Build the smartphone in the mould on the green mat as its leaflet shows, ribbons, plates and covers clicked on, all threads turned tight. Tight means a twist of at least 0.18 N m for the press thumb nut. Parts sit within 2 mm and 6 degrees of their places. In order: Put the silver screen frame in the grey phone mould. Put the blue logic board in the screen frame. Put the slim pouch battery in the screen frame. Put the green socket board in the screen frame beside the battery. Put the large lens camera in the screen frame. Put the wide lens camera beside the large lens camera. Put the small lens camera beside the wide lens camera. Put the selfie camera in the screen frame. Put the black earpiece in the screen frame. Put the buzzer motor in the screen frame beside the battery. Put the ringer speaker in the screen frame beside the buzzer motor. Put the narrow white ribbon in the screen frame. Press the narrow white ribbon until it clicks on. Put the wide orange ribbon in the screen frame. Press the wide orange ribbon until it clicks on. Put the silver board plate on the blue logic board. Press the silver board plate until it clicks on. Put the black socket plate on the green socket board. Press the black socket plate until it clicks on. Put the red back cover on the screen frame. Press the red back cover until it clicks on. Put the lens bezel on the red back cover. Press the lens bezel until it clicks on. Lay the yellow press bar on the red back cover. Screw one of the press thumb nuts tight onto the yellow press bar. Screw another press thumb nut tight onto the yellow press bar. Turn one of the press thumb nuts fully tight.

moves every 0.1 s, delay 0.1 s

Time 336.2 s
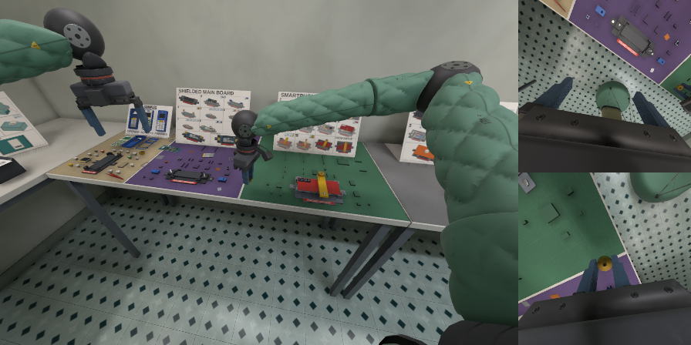C538 R496605376500600500473500404025e620524362 L406554368500600500598500518110e322526277

R545497492500452500500e539514482
R546499492500450499500e540514480
R547499492500449499500e540512477
R546499492500450500500e541513474
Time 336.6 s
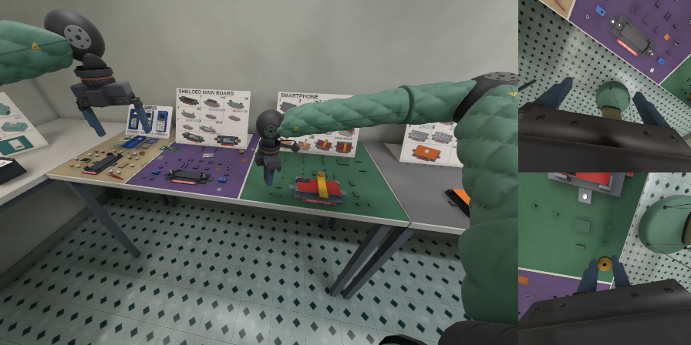C538 R515605372500600500544500410025e638528352 L406555368500600500598500518110e322526277

R545499492500451500500e539513473
R544499492500452499500e536513473
R545499492500451499500e536513470
R543499493500453500500e533512469
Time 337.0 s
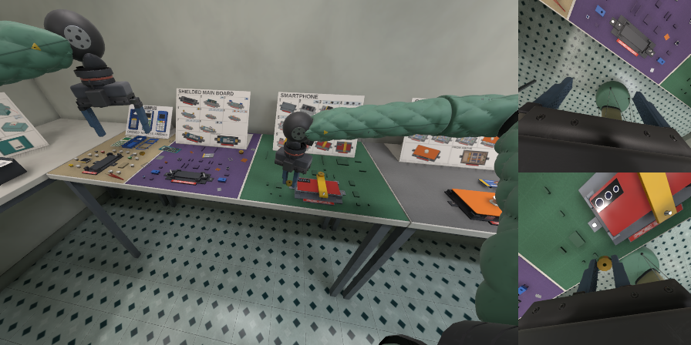C538 R534605370499600500593501463025e656533338 L405554368500600500598500518110e322526277

R542499493500453499500e532512469
R542500493500454499500e528512469
R541501492500454499500e529513467
R536503493500461500500e524513470
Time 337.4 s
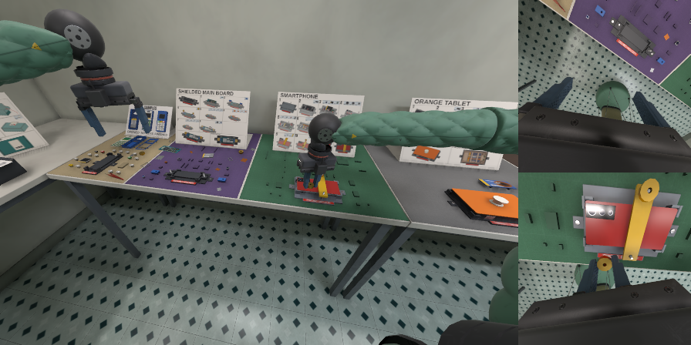C538 R552606367499600500595500531025e670538322 L405554368500600500598500518110e322526278

R528504495500469500500
R518504497500479499500
R509503498500488499500
R503502498
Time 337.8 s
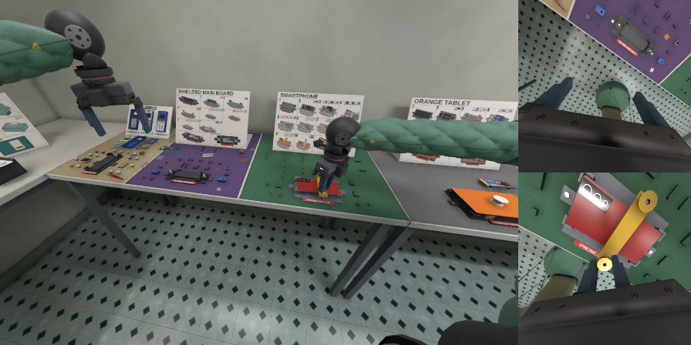C538 R561608366500600500580500561025e676542314 L405554368500600500598500518110e321526278

hold
hold
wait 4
R499498499
R498498499
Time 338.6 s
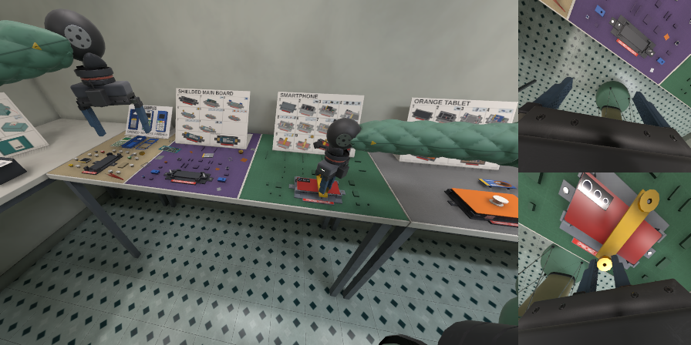C538 R561608366500600500579500561025e676542314 L405554368500600500598500518110e322526278

hold
hold
R500499499
R500500500
R499501500
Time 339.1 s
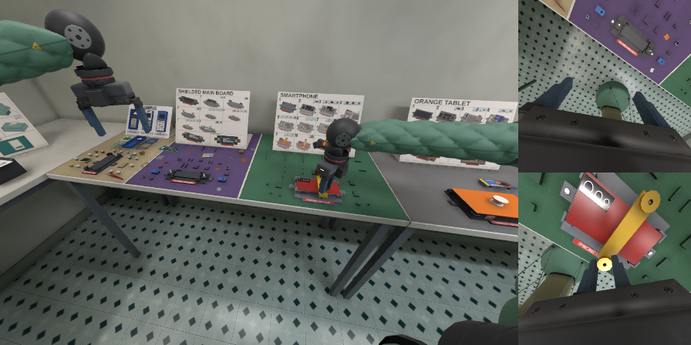C538 R561608366500600500579500561025e676542315 L405554368500600500598500518110e322526278

hold
R500500499
hold
hold
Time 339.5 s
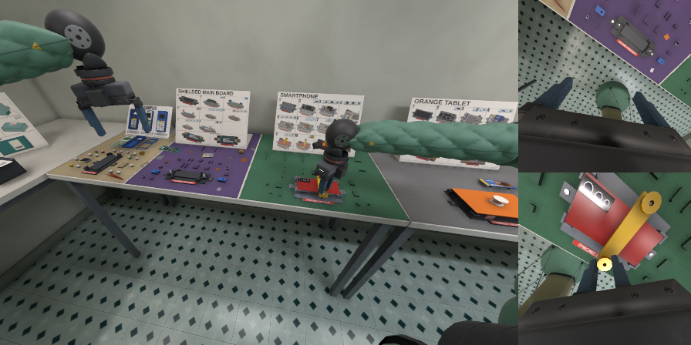C538 R561609366500600500579500561025e676542315 L405554368500600500598500518110e322526278

hold
hold
hold
R500498499
R501498498
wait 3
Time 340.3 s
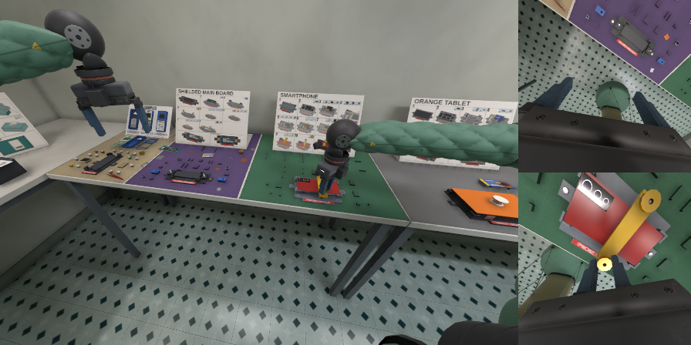C538 R561609366500600500579500561025e676543314 L405554368500600500598500518110e322526278

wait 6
R500500500
R500502500
R500504499
R500505498
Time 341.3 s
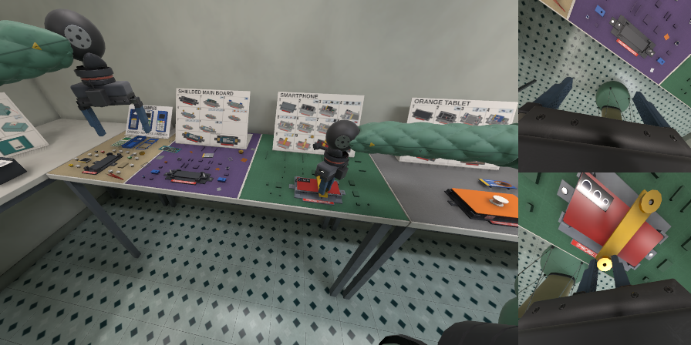C538 R561610366500600500579500561025e676543315 L405554368500600500598500518110e322526278

R500504498
hold
R500498499
hold
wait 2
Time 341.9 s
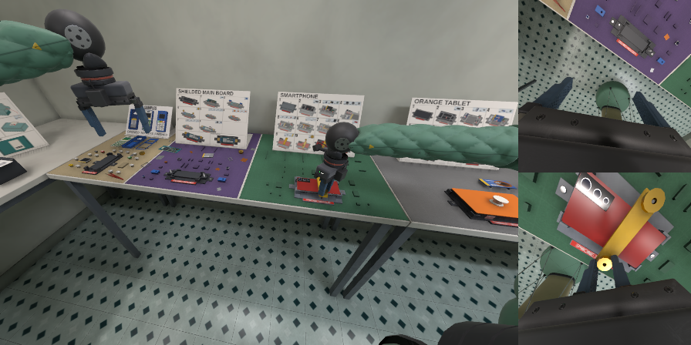C538 R561611366500600500579500561025e676543315 L405554368500600500598500518110e322526278

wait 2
R500498499500512500500
R500498499500525500500
R500498499500539500500
R500498499500549500500e496497505
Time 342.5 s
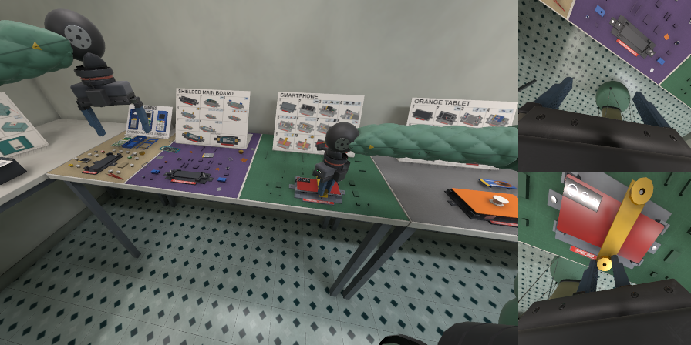C538 R561611366500600500595500530025e676544314 L405554368500600500598500518110e322526278

R500498499500553500500
R500498499500555500500
R500498499500555500500e498501504
R500498499500554500500
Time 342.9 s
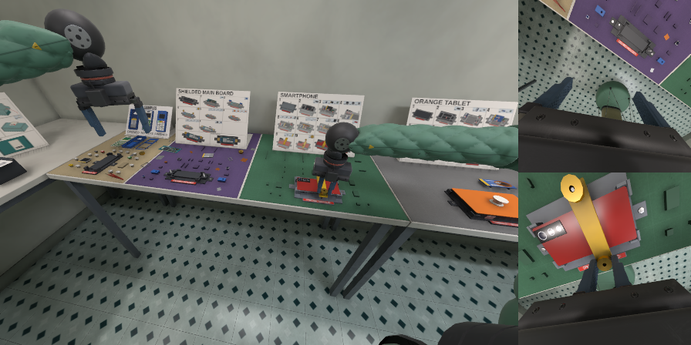C538 R561611366500600500587500451025e676544315 L405554368500600500598500518110e322526278

R500498499500554500500e496497505
R500498499500555500500
R500498499500555500500
R500498499500554500500e498500504
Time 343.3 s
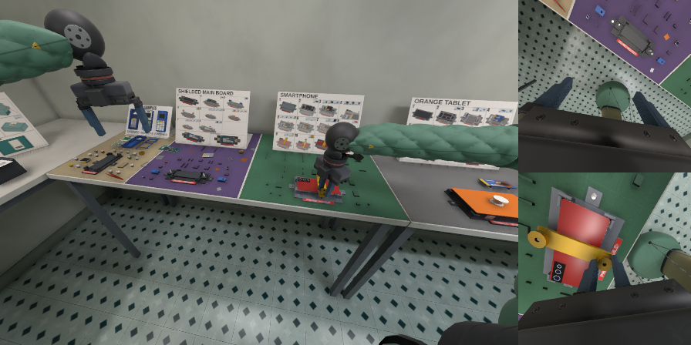C538 R561611366500600500534500406025e676543315 L405554368500600500598500518110e322526278

R500498499500555500500
R500498499500556500500e496498505
R500498499500556500500
R500498499500554500500
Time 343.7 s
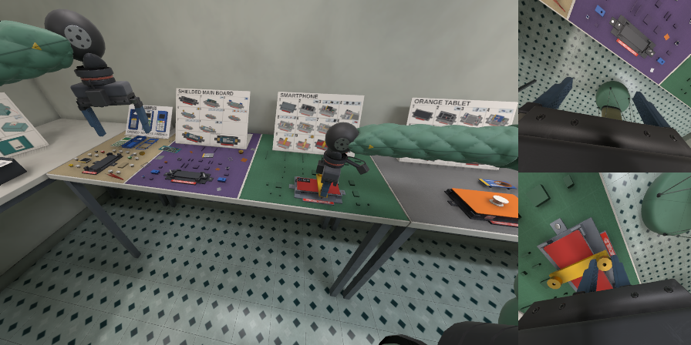C538 R561611366500600500445500416025e676543315 L405554368500600500598500518110e322526278

R500498499500555500500e496498505
R500498499500556500500
R500498499500554500500
R500498499500554500500e496499505
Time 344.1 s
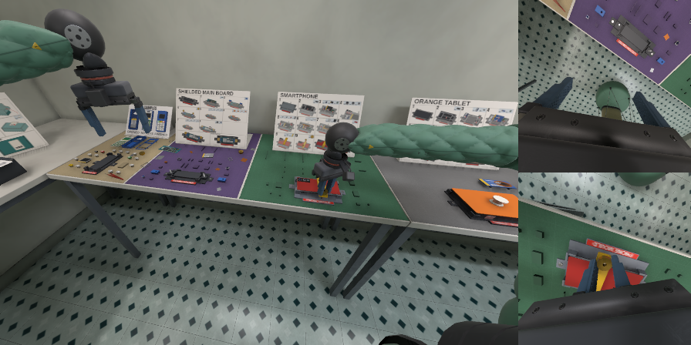C538 R561611366500600500402500482025e676543315 L405554368500600500598500518110e322526278

R500498499500556500500
R500498499500555500500e497497504
R500498499500555500500
R500498499500554500500
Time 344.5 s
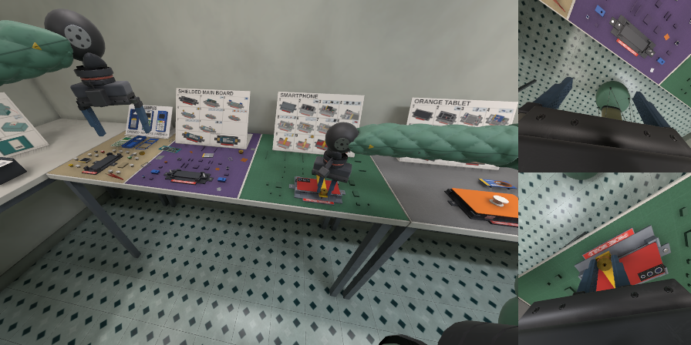C538 R561611366500600500421500561025e676543315 L405554368500600500598500518110e322526278

R500498499500555500500e498500504
R500498499500553500500
R500498499500544500500
R500498499500532500500e497497504
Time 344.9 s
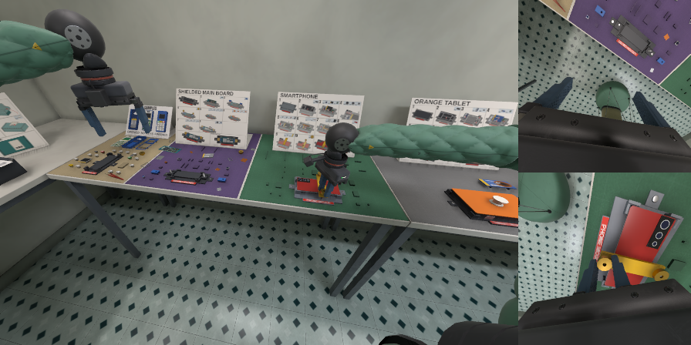C538 R561611366500600500484500599025e676543315 L405554368500600500598500518110e322526278

R500498499500517500500
R500498499500505500500
hold
hold
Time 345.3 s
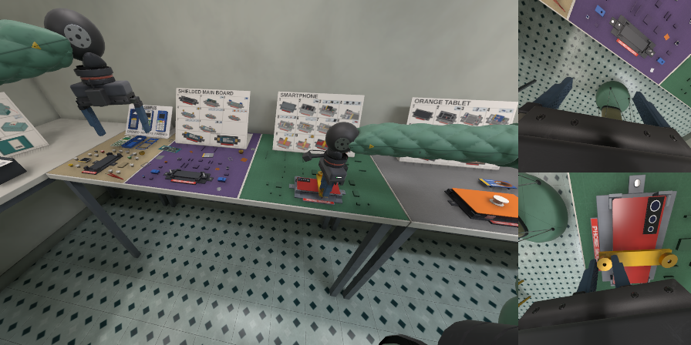C538 R561611366500600500499500600025e676542314 L405554368500600500598500518110e322526278

R500499499500500500510
R500499499500500500508
hold
hold
R499498499500494500500
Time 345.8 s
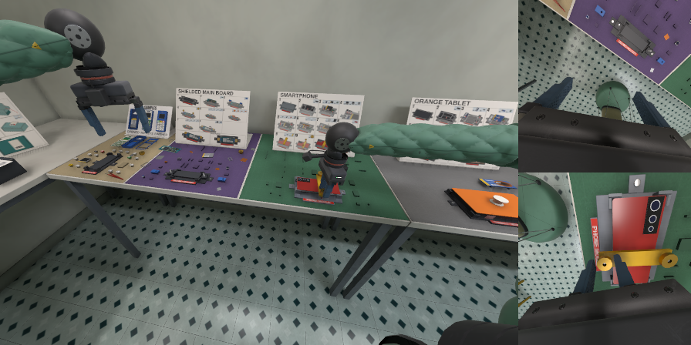C538 R561611366500600500499500600033e676542315 L405554368500600500598500518110e322526278

R499498499500482500500
R500498499501469500500
R500499499501456500500
R500499499500448500500e498499504
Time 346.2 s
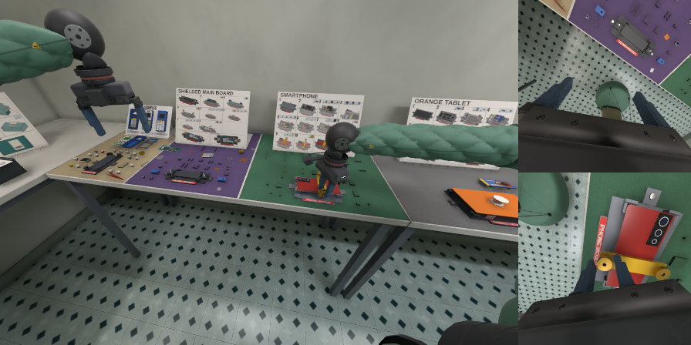C538 R561611366499600500456499590033e676543314 L405554368500600500598500518110e322526278

R500499499500447499500
R500498499500446500500
R499498499500445500500e497499505
R500499499501446500500
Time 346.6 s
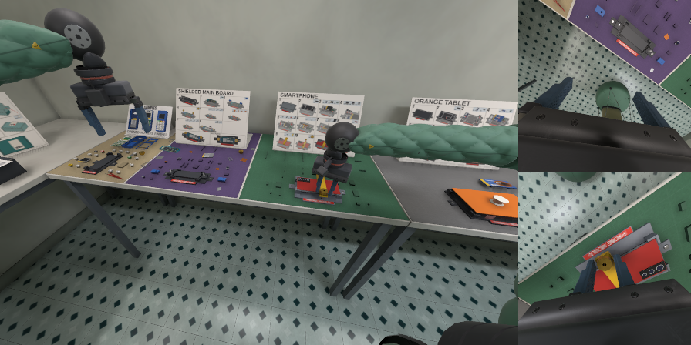C538 R561611366500600500405500530033e676543315 L405554368500600500598500518110e322526278

R500498499501446500500
R500499499500445500500e496500505
R500499499500445500500
R500498499500445500500
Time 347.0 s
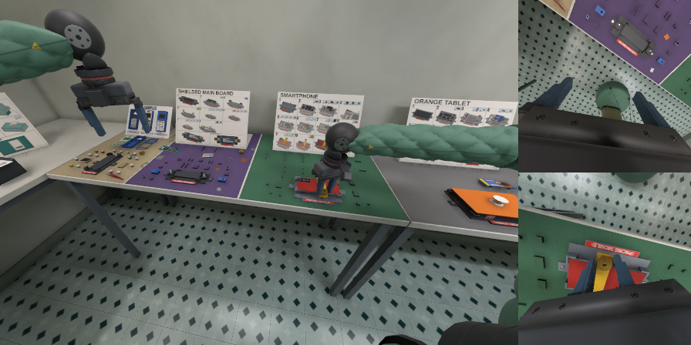C538 R561611366500600500412500453033e676543315 L405554368500600500598500518110e322526278

R500498499500445500500e498500504
R499499499500445500500
R499498499501445500500e496498505
R500499499501446500500
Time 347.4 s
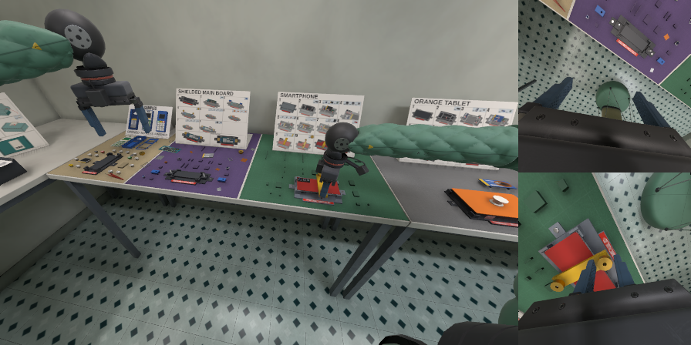C538 R561611366500600500475500403033e676543315 L405554368500600500598500518110e322526278

R500498499500446500500
R500499498500445500500e497498504
R500498499500446500500
R500498499500446500500
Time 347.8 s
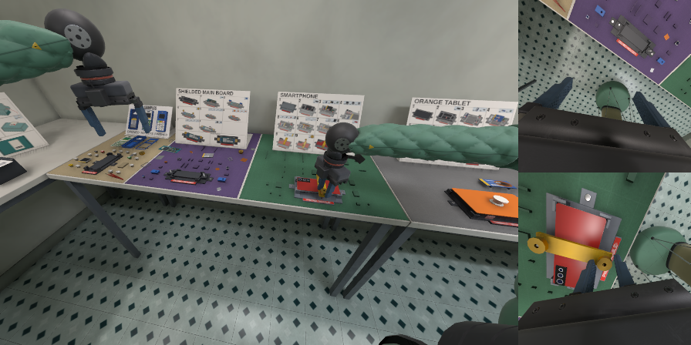C538 R561611366500600500544500410033e676543315 L405554368500600500598500518110e322526278

R500499499500447500500
R500499499500446500500e498499504
R499498499501447500500
R499498499501446500500
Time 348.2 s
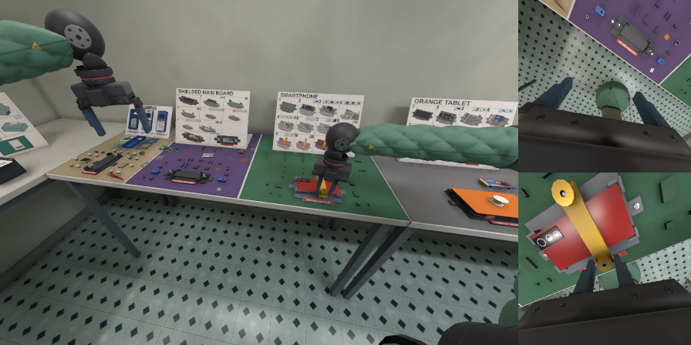C538 R561611366499600500598501479033e676544314 L405554368500600500598500518110e322526278

R500499499500450499500e496499506
R500499500500461499500
R500498499500474500500
R500499498500488500500
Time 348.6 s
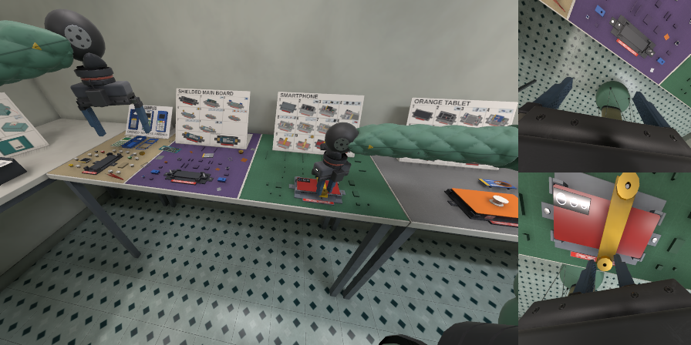C538 R561611366500600500593500538033e676544315 L405554368500600500598500518110e322526278

R500498499500497500489
hold
hold
hold
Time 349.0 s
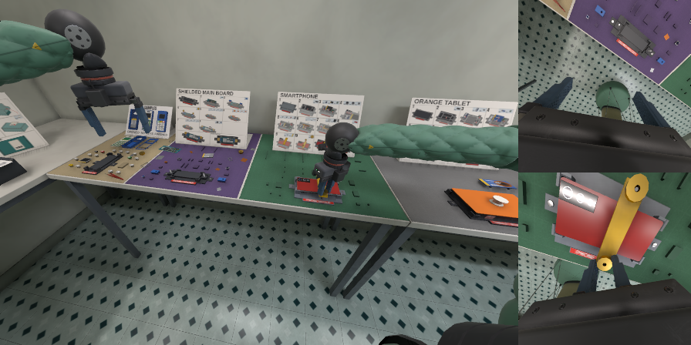C538 R561611366500600500592500540025e676544315 L405554368500600500598500518110e322526278

hold
R500499499500500500496
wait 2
R500499499500512500500
R500499499500526500500
R500499499500539500500e496498505
R500499499500549500500
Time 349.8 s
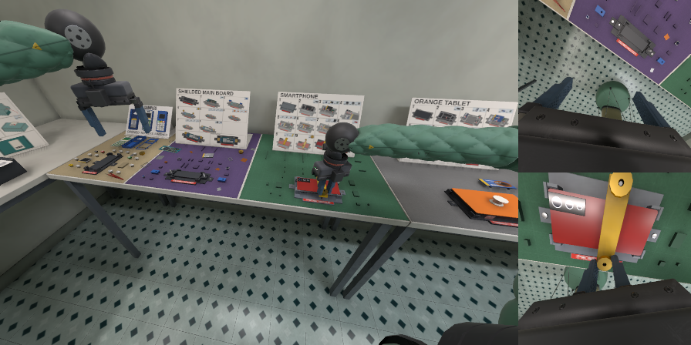C538 R561611366500600500600500506025e676544315 L405554368500600500598500518110e322526278

R500499499500552500500
R500499499500554500500e496499505
R500499499500555500500
R500499499500555500500
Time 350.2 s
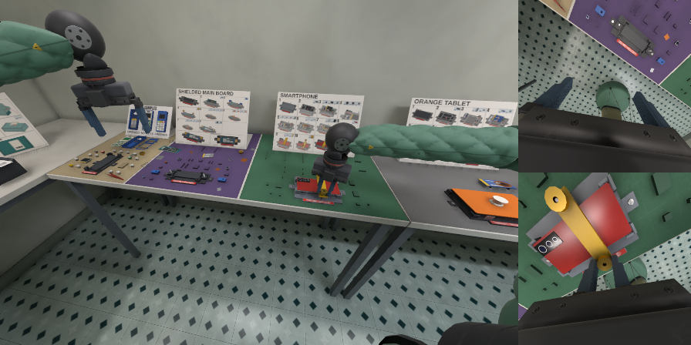C538 R561612366500600500574500433025e676544315 L405555368500600500598500518110e322526278

R500499499500555500500e497498504
R500499499500554500500
R500499499500554500500
R500499499500555500500e496498505
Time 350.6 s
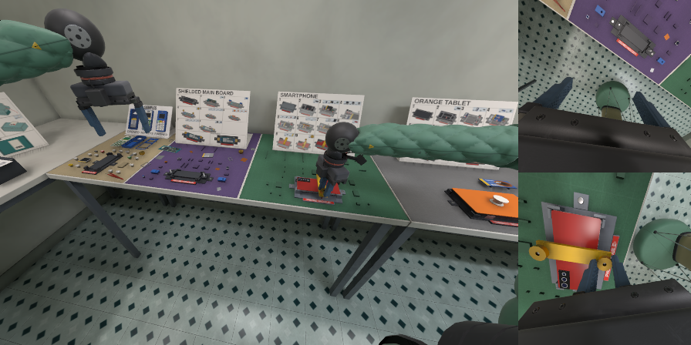C538 R561611366500600500502500400025e676543315 L405554368500600500598500518110e322526278

R500499499500554500500
R500499499500554500500
R500499499500554500500
R500499499500554500500e498498504
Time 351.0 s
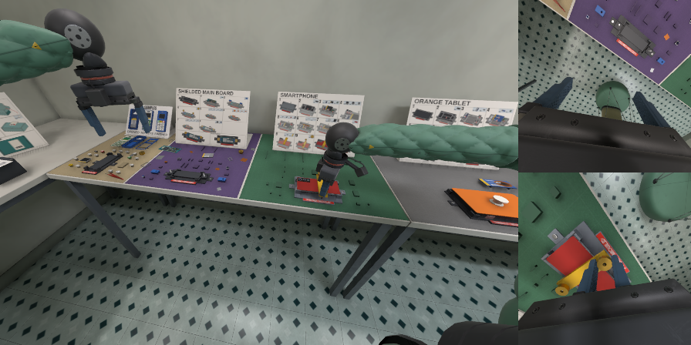C538 R561611366500600500437500422025e676543315 L405554368500600500598500518110e322526278

R500499499500555500500
R500499499500555500500
R500499499500554500500e498499504
R500499499500554500500
